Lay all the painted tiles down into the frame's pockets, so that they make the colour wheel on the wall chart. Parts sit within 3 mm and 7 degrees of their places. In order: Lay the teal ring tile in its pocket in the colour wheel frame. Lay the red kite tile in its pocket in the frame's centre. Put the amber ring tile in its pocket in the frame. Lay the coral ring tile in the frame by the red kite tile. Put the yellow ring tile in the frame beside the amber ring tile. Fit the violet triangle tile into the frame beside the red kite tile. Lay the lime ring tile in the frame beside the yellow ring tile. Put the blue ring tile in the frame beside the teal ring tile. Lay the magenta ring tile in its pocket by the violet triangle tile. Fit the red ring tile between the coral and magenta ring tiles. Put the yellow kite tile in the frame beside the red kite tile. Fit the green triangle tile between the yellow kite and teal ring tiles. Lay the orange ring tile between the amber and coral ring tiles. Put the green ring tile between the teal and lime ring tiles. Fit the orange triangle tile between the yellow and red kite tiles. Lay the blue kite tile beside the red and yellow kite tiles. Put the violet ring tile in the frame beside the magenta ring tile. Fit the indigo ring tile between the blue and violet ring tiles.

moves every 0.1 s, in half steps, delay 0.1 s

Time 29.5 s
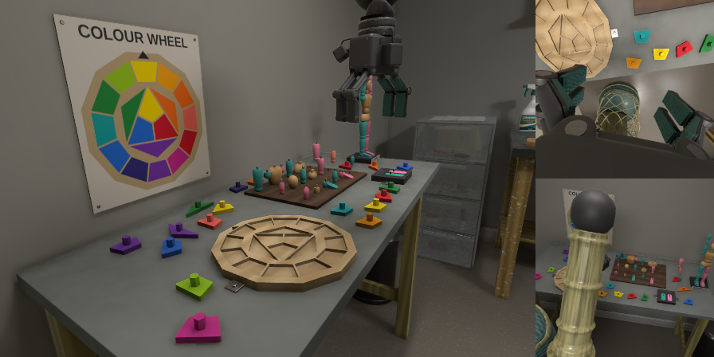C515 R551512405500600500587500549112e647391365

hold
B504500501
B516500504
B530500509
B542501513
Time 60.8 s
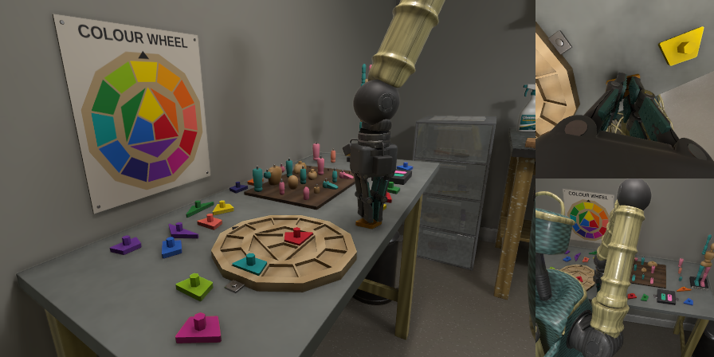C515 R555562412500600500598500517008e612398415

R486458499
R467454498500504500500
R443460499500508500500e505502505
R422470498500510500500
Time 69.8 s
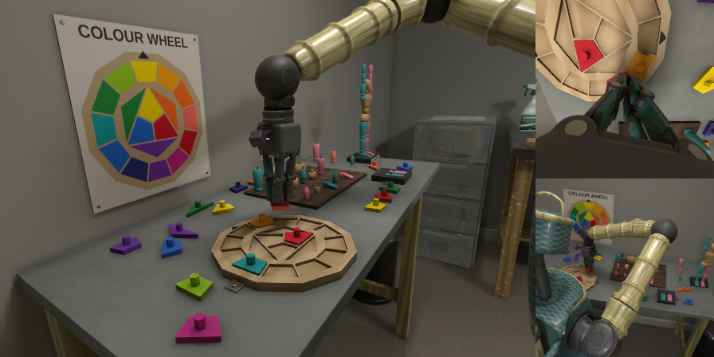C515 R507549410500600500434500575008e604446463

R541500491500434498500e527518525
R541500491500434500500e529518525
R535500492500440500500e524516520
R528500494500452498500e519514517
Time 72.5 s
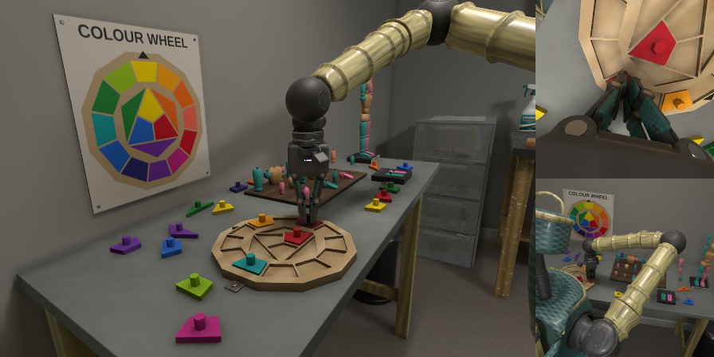C515 R521560407500600500400500509009e612458473

hold
R500490498
R500476498
R507464504500498500500
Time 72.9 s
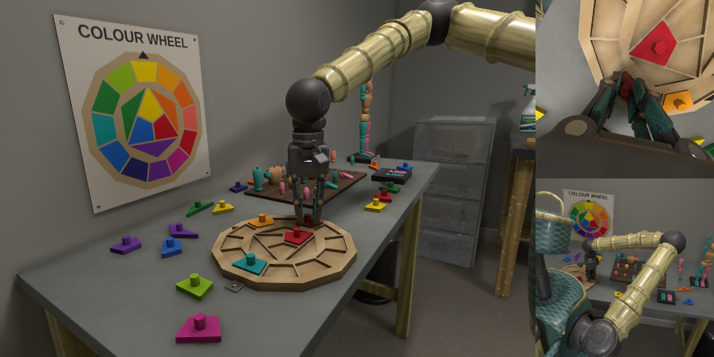C515 R521560407500600500400500509022e612458473

R518456510500496500500
R534464521500492500528e548488516
R551484529500488500500e560500525
R563498538500484500500e571506529
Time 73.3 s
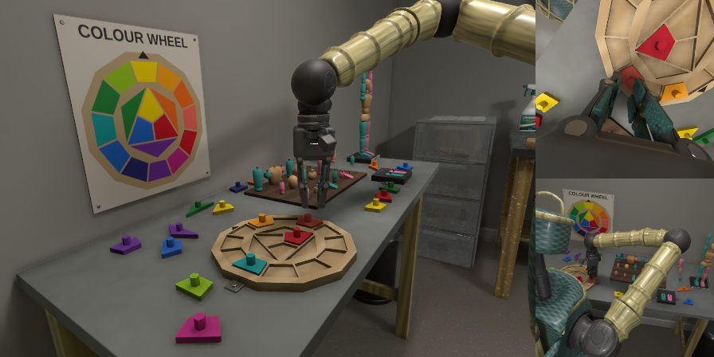C515 R525551409500600500400500505025e619453475

R572500544500482500500e581506530
R576500545500482498500e588508529
R577500547500480498500e590510526
R577500547500480498500e595510523
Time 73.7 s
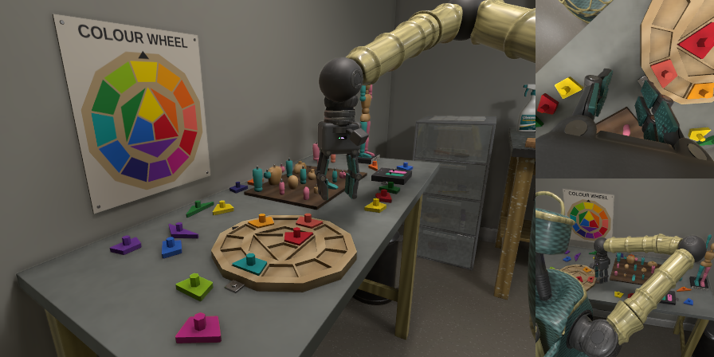C515 R542551420499600500401499490050e642455483

R577500547500480498500e596510519
R572500542500482498500e589512513
R563500538502486499500e580514511
R549502528502488499500e562510507
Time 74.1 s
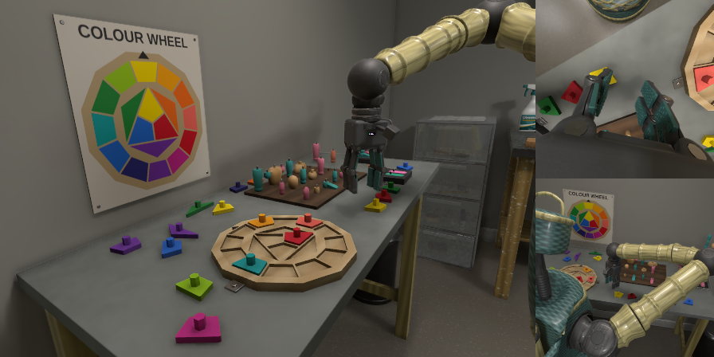C515 R557551429500600500403499477050e658458485

R532508520500492500500
R518514510500496498500
R509520506500498498500
R503518503
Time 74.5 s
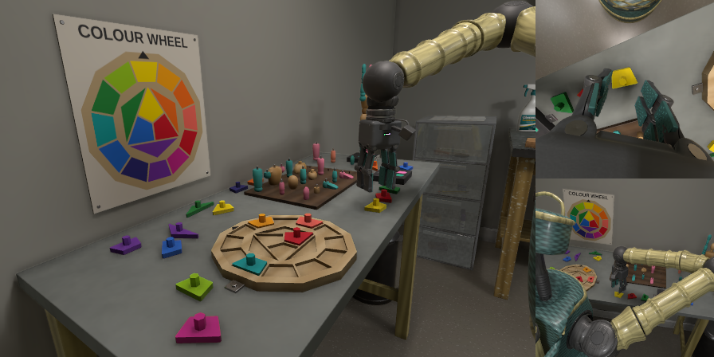C515 R565553434500600500404500471050e668460487

R500512500
R500506500
R498504500
hold
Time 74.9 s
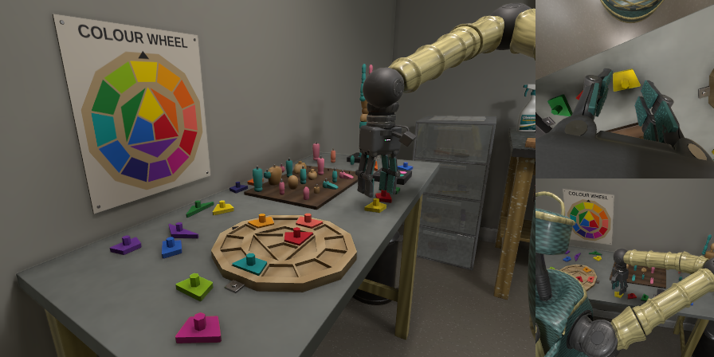C515 R566556434500600500405500470050e668461487

hold
hold
R500508498500498500475
R501518496
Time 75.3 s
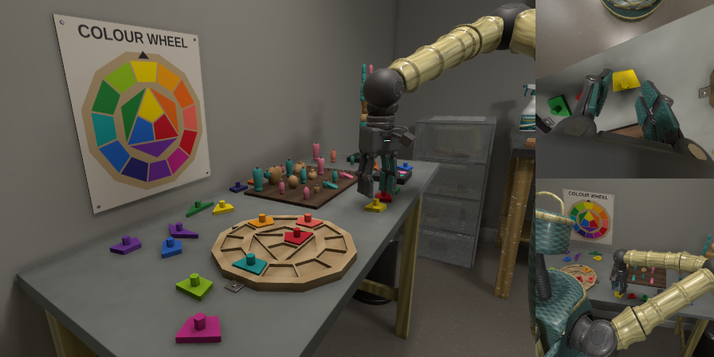C515 R566556434500600500405500470050e668461487

R499524496500500500500e492516506
R499524498
R500518500
R500510500
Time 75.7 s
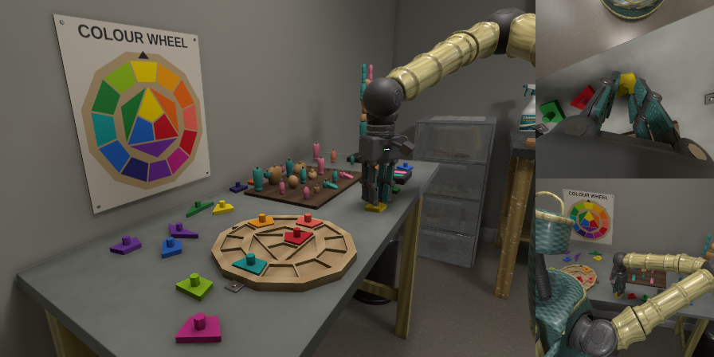C515 R566562434500600500405500470025e666464488

hold
hold
R500500500500500500475
hold
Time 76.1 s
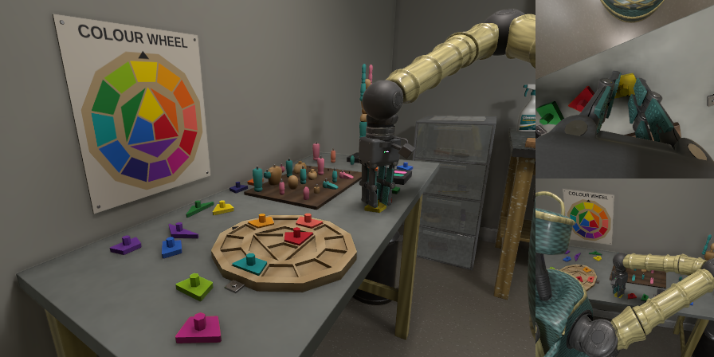C515 R566562434500600500405500470025e666464488

hold
hold
R499496498
R499484498
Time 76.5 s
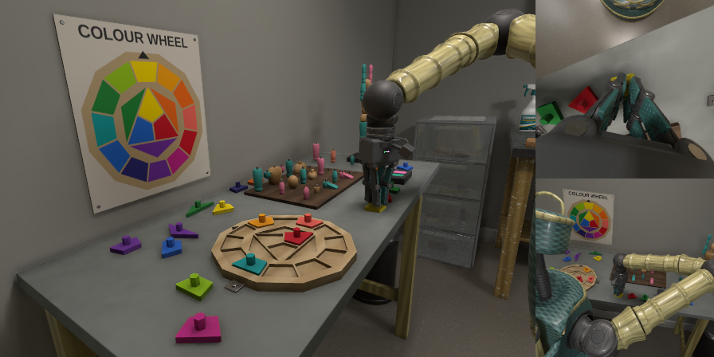C515 R566562434500600500405500470008e666464488

R496470499
R485458494e495484495
R468452486
R446458477500498500500
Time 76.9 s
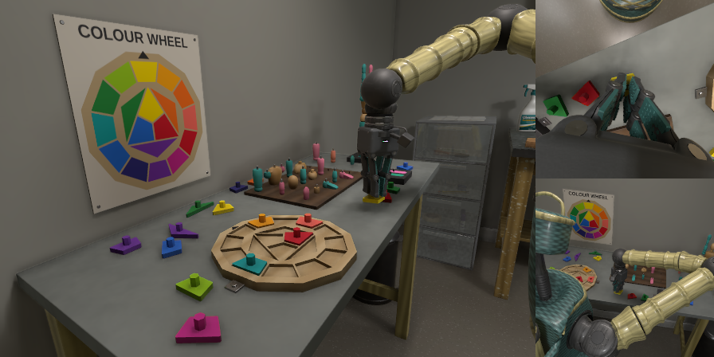C515 R564555433500600500405500470008e666462487

R425468468500496500500e421476487
R412482465500496500500e404490487
R405494461500496500500e395494483
R401500460500494500500e392498478
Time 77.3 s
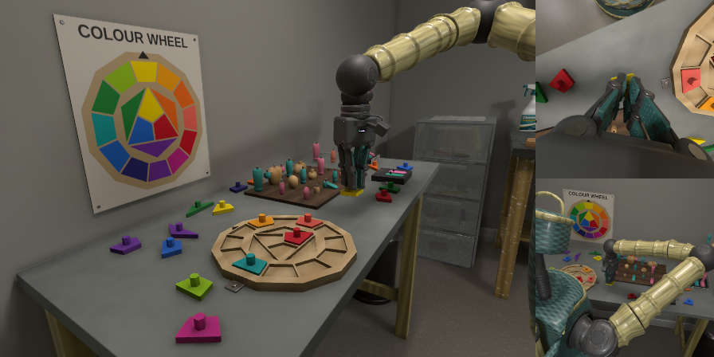C515 R547549426501600500406501467008e649457484

R399500457500494502500e395502475
R401500458500496502500e398504471
R401500458500496502500e401506468
R399500457500494502500e404510465
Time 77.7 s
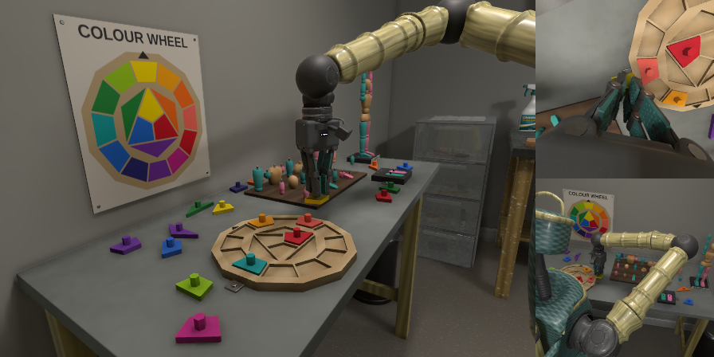C515 R524549417501600500407501464008e625457478

R399502459501494502500e406512461
R401502460501496502500e409514458
R405500461500496502500e414512455
R414500465500496502500e424514457
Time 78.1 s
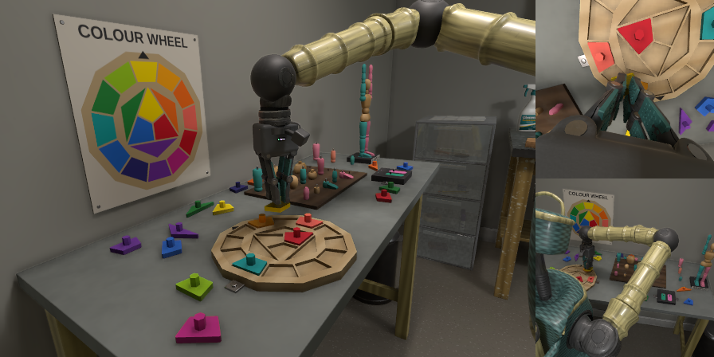C515 R502549407501600500408501460008e603459470

R426502472e439516465
R447508479501498502500e455514473
R466514488
R483520494500498502500
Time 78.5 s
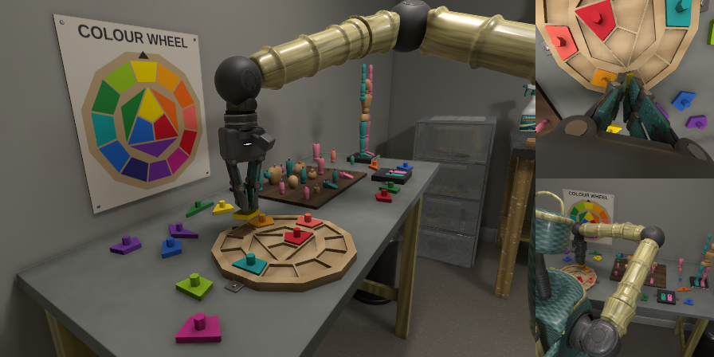C515 R488550401500600500409501458008e589462461

R492524498
R498520501500500500500
R500512500
hold
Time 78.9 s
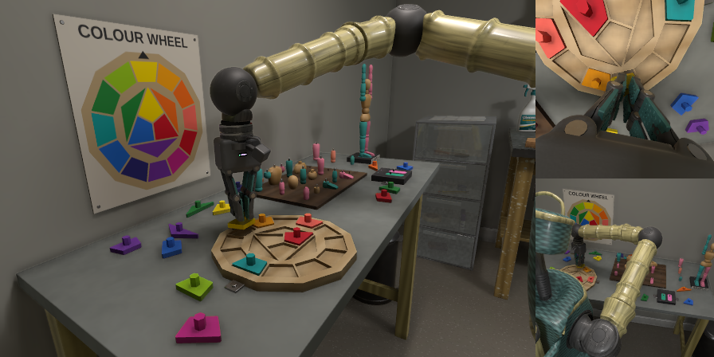C515 R486555401500600500409500458008e586465460

R500500500
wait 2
R502500500
hold
R500504500
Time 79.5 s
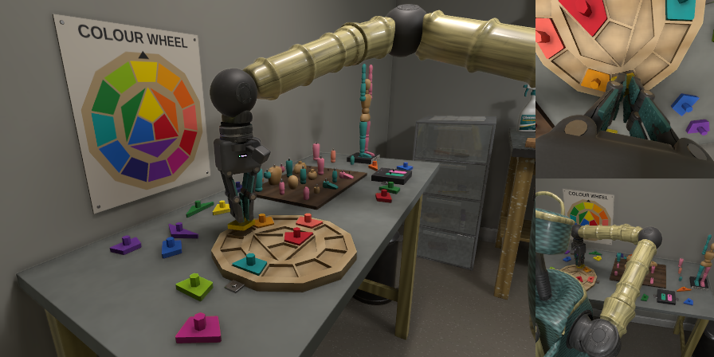C515 R486555401500600500409500458008e586465460

R500510500
R499514498
R500516498e495516503
R500514500e497516503
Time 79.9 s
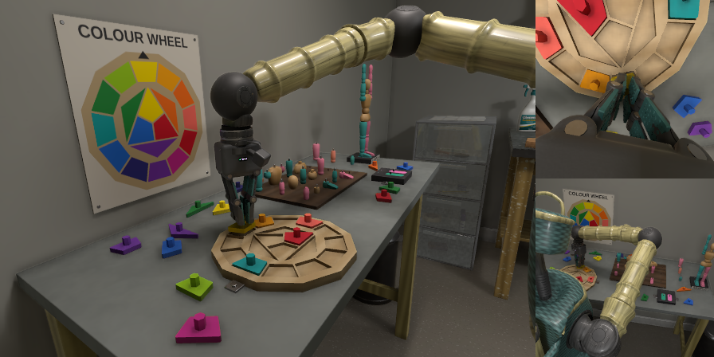C515 R486558401500600500409500458008e585467460

R500512500498500500500
R500508500
hold
hold
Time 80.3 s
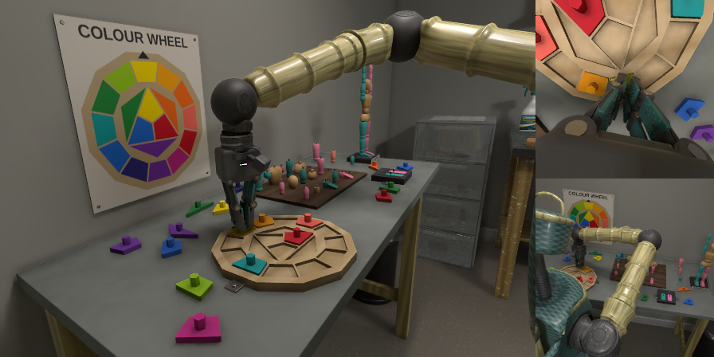C515 R486559401500600499409500458008e585468461

R500506500500500500514
hold
hold
hold
R500490500
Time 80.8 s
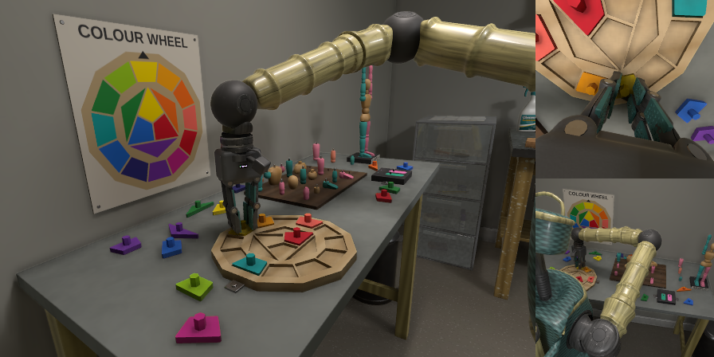C515 R486560401501600499409500458022e585469461

R500474500
R492462500500504500500
R479456503500510500500
R457464506500518500528e480490479
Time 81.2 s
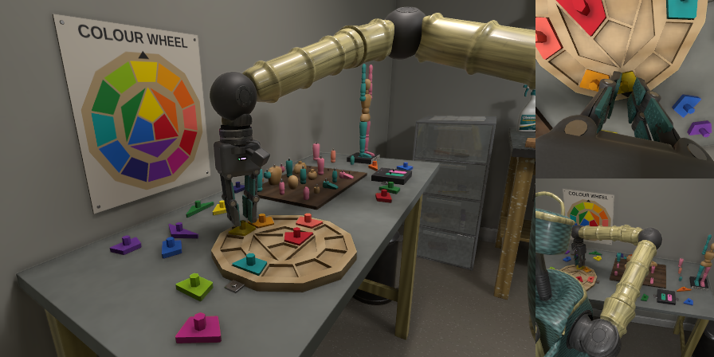C515 R485556401500600499409500459022e586466460

R436482509500528500500e464506471
R419498513502538500500e450516461
R409502517502544500500
R412502516502542500500
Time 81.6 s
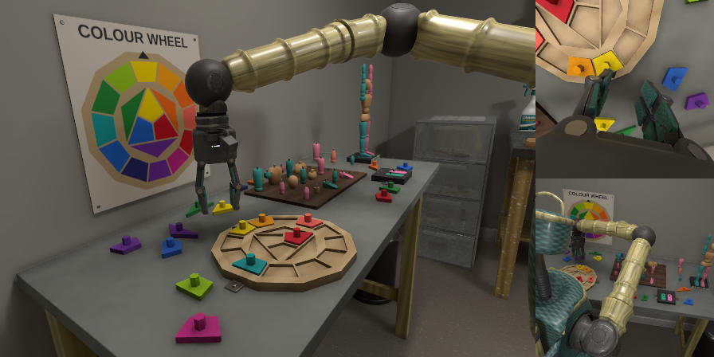C515 R472551403501600500402500479050e578466453

R421500514501536502500
R436504509501528502500
R455510508501520502500
R474516504501512502500
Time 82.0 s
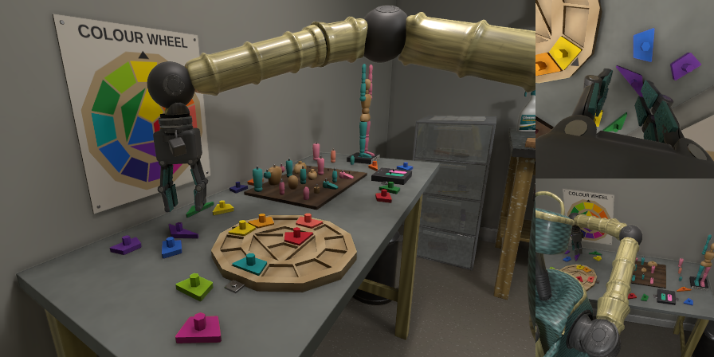C515 R455551406501600500400501506050e567469443

R487518501500506502500e491516496
R496518501e495518503
R498514501
R500508500
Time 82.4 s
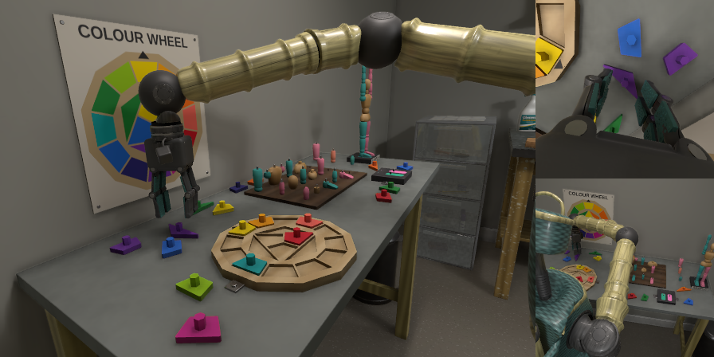C515 R451555407500600500401500512050e564473441

hold
hold
hold
R500510500500500500475
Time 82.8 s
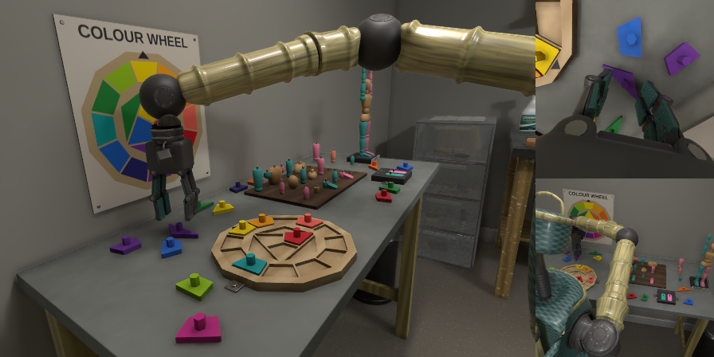C515 R451556407500600500401500512050e564473441

R500520498
R500526498
R500524498
R500518498
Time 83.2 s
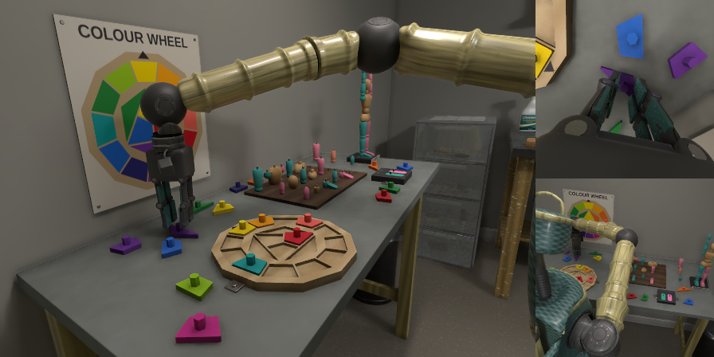C515 R451561407500600500401500512025e564476441

R500510500500500500475
R500504500
hold
hold
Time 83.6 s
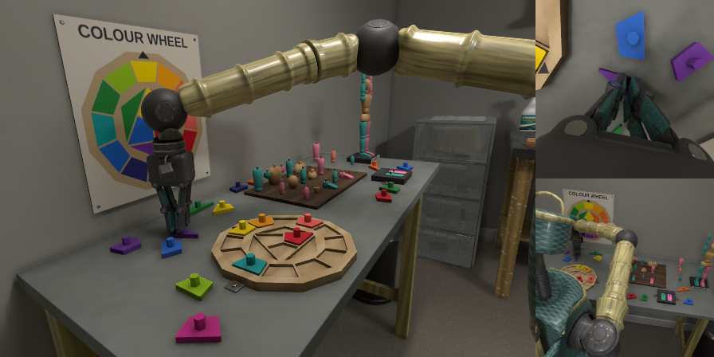C515 R451562407500600500401500512008e563476441

R500498500
R500484500
R502468499500498500500e505490503
R516456494500490500500
R532454487500480500500
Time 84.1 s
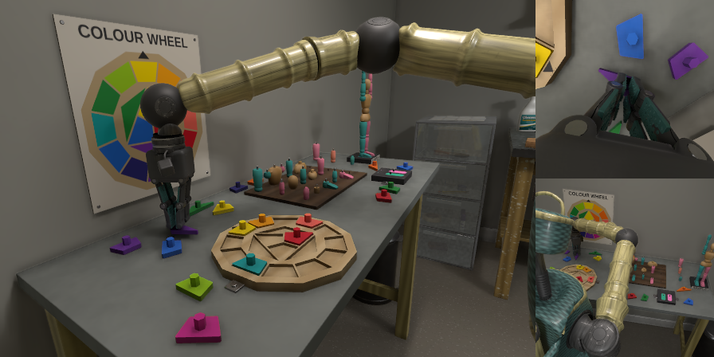C515 R451559406500600500401500511008e564475441

R552458480500464500500
R569468469500450500500e543470537
R582482466500442498500e547482544
R591494464500436498500e549490547
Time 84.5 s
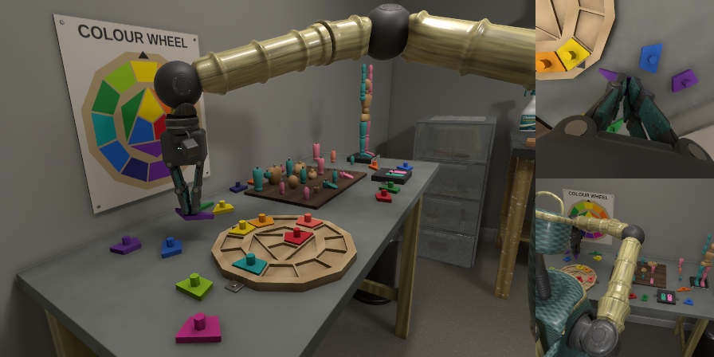C515 R462550402499600500401499485008e572467447

R596500461499432498500e547492544
R596500459499432498500e546494540
R596500461500432498500e543498537
R596502461500432498500e539500534
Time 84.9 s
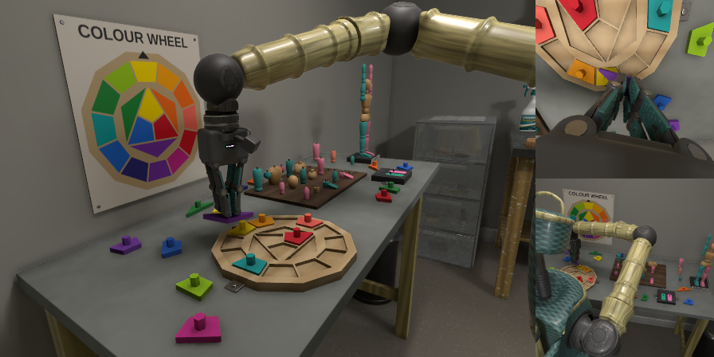C515 R482549394499600500420499439008e582464456

R596500461499434498500e538502532
R593500463499434498500e536504529
R583502464500440498500e527506523
R569502469500450498500e521506517
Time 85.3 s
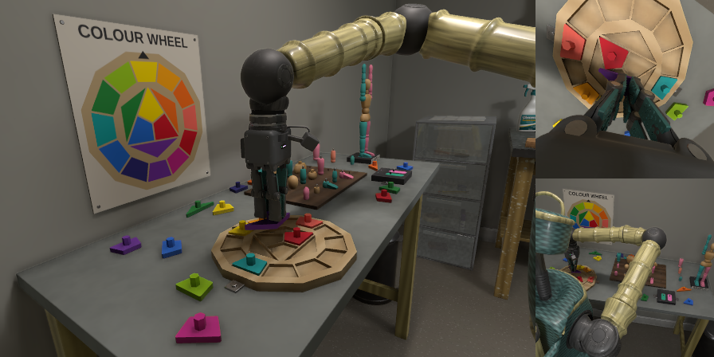C515 R503549385499600500460500408008e591464464

R550508479501464496500e513508513
R534516486499476498500
R518522492499486498500
R507524496500494500500
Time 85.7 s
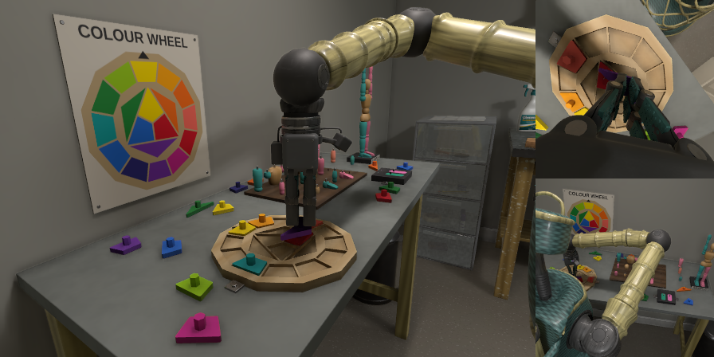C515 R515551380500600500489500401008e595466467

R502520499500498500500
R502514499
R500506500
hold
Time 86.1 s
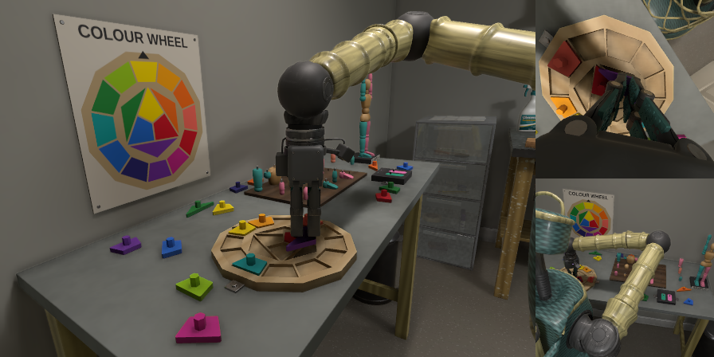C515 R516556380500600500491500400008e594467467

hold
hold
R500506498
R501514496
R500516498
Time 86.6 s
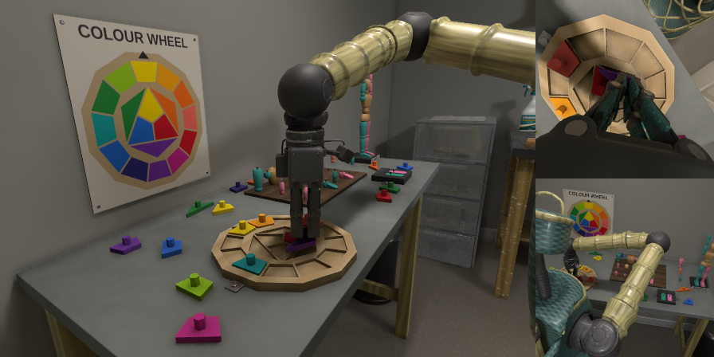C515 R516556380500600500491500400008e594468467

R500514500e497514503
R500514500
R500512500
R500506498
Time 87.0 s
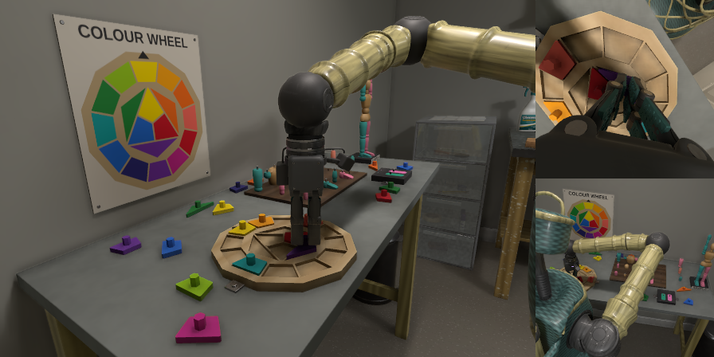C515 R516559379500600500491500400008e593470467

hold
hold
R500504500500500500514
hold
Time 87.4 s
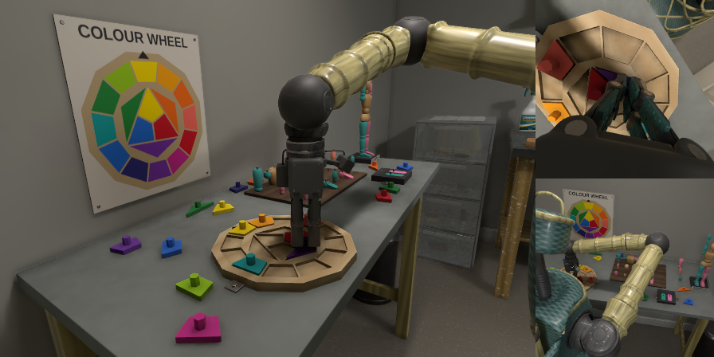C515 R516560379500600500491500400008e593470467

hold
hold
R500496498
R500484500
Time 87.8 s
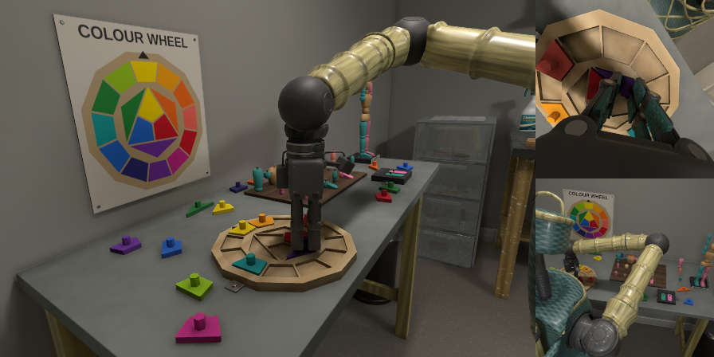C515 R516560379500600500491500400022e593470467

R498470500
R485458492500506500500e496482491
R469458482500510500528e482484481
R447474473500518500500e461488466
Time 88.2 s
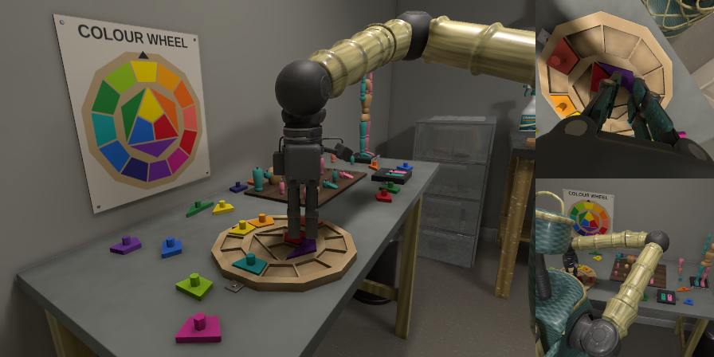C515 R514553378500600500489500401023e593467466

R428492464500524500500e443498454
R414500457500528500500e431502442
R406500453500532500500e428504433
R403500450500534502500e428504429
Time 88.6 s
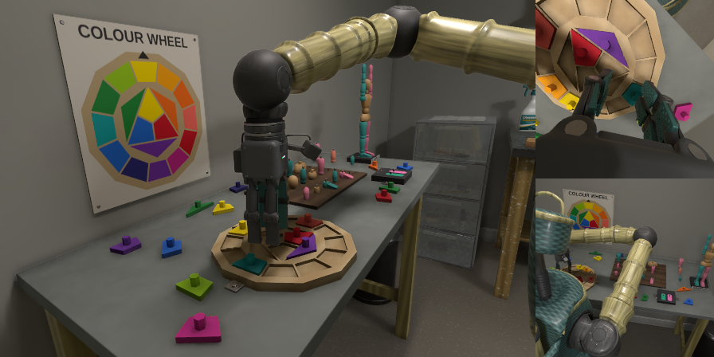C515 R498551370501600500470500405050e581466456

R405500451500532502500e433506428
R416500455500528502500e442508435
R431502463501524502500e454508444
R449506473501518502500
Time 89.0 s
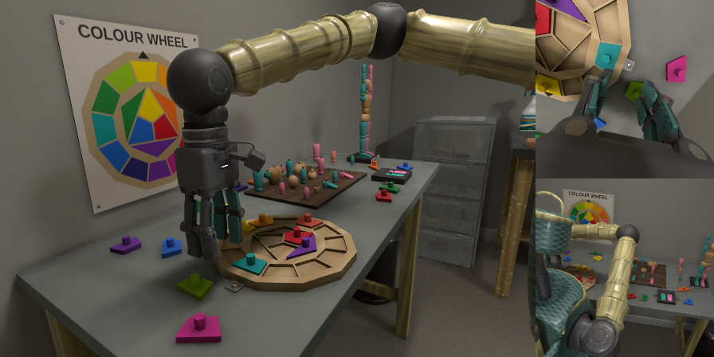C515 R478551360501600500449500414050e566468441

R465512483500512502500
R481518493500506502500
R492520498
R498516500
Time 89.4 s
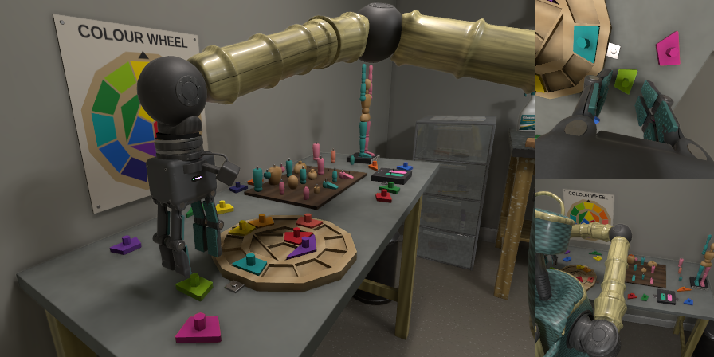C515 R471555356500600500442500418050e560470433

R500510498
hold
R500500500
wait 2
R501510502500502500475
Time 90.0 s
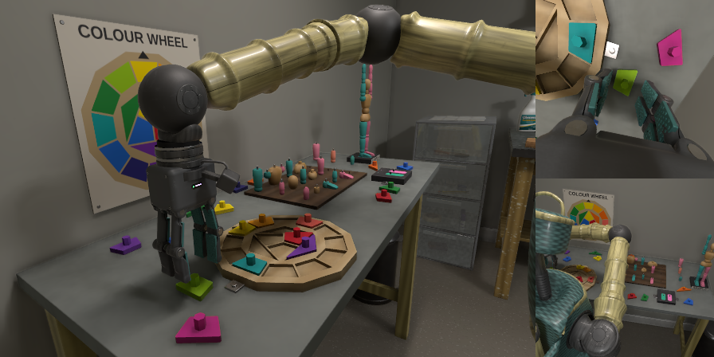C515 R471556356500600500442500418050e560470433

R502520500e497516503
R500524500500500500500
R500522500
R500516498
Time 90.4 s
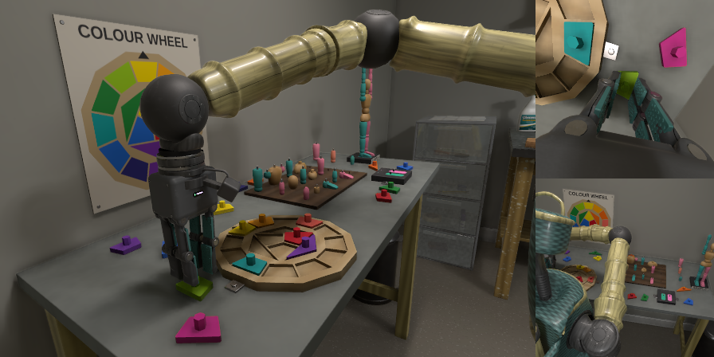C515 R471560356500600500442500419025e559473433

R500510498500498500475
hold
hold
hold
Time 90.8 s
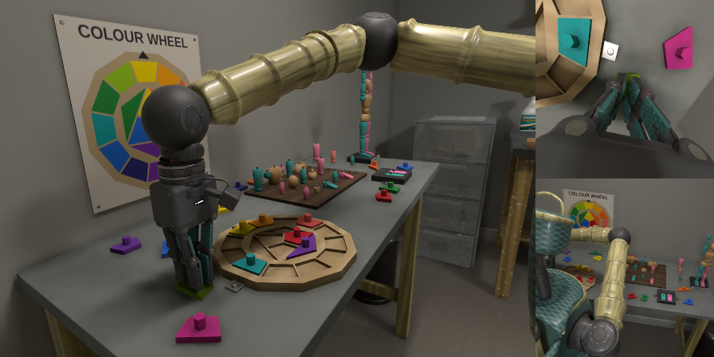C515 R471562356500600500442500418008e559474433

R500498498
R500484500
R500468502500502500500
R504458509500510500500e512480509
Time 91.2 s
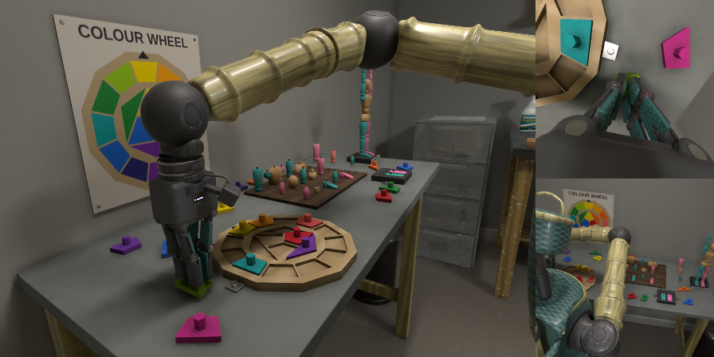C515 R471560356500600500442500418008e559473433

R507454522500520500500e519476517
R513458540500534500500e527468523
R517468551500548500500e534466529
R521482560500556500500e537472534
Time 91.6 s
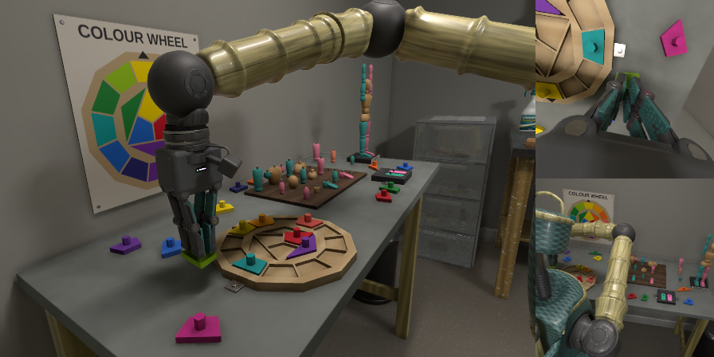C515 R473551363500600500427500432008e563467436

R522494565500562500500e539474536
R523500569500564500500e539476534
R523500569500562500500e540476532
R521500560499554498500e535480527
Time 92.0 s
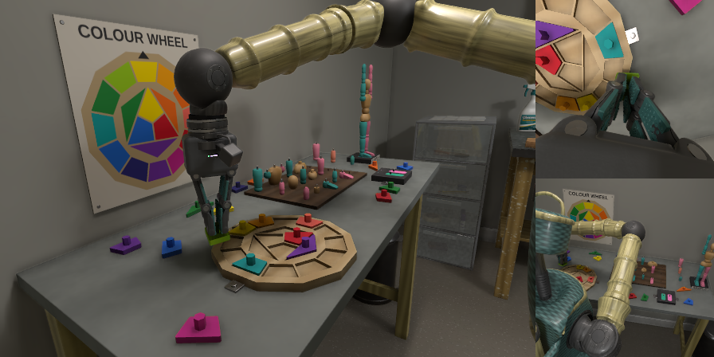C515 R478549377499600500404499473008e572461444

R517500549499546498500e528482521
R512506538502534500500e519488515
R508514525502522500500
R505520514500512500500
